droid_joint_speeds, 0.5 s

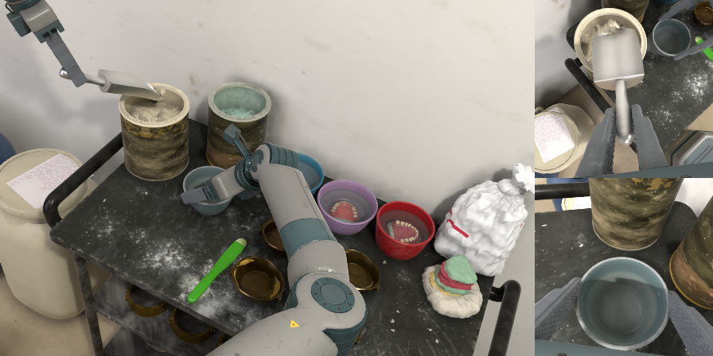R joints 77 23 -86 65 104 -48 -39, 799 -15 61, 23 63 -74, 94 -34 0, 110. L joints 99 43 -84 82 100 -82 10, 730 249 275, 21 -30 -93, -52 -84 15, 21. Torso joints 571. Camera 40 -443 961, 66 26 -70, 46 -88 10

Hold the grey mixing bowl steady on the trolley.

[0.00, 0.00, 0.00, 0.00, 0.00, 0.00, 0.00, 0.19, 0.00, 0.00, 0.00, 0.00, 0.00, 0.00, 0.00, 1.00, 0.000]
